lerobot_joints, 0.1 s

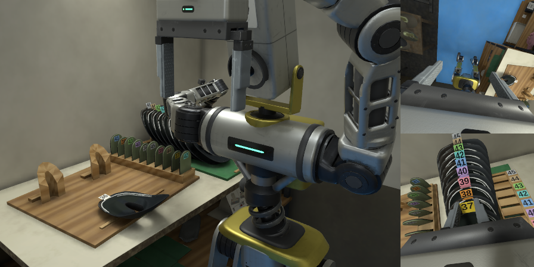R joints 97 125 78 55 146 93 -88, -425 -629 212, 0 -75 -66, -100 0 0, 31. L joints 157 6 -131 55 157 -111 37, 395 84 531, 0 0 -100, 0 -100 0, 110. Torso joints 458. Base. Camera 753 372 628, -74 -59 -31, -63 78 1
{"right_j1.pos": 96.6, "right_j2.pos": 125.4, "right_j3.pos": 77.5, "right_j4.pos": 55.3, "right_j5.pos": 145.9, "right_j6.pos": 92.6, "right_j7.pos": -87.6, "right_grip.pos": 28, "left_j1.pos": 156.5, "left_j2.pos": 5.6, "left_j3.pos": -131.2, "left_j4.pos": 55.4, "left_j5.pos": 157.5, "left_j6.pos": -110.9, "left_j7.pos": 37.1, "left_grip.pos": 100, "t1.pos": 458.2, "forward.pos": 0.0, "left.pos": 0.0, "turn_left.pos": 0.0}

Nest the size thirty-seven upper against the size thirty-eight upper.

{"right_j1.pos": 96.7, "right_j2.pos": 125.4, "right_j3.pos": 77.6, "right_j4.pos": 54.9, "right_j5.pos": 145.8, "right_j6.pos": 92.1, "right_j7.pos": -87.5, "right_grip.pos": 19, "left_j1.pos": 156.5, "left_j2.pos": 5.6, "left_j3.pos": -131.2, "left_j4.pos": 55.4, "left_j5.pos": 157.5, "left_j6.pos": -110.9, "left_j7.pos": 37.1, "left_grip.pos": 100, "t1.pos": 458.2, "forward.pos": -0.2, "left.pos": 0.0, "turn_left.pos": 0.0}
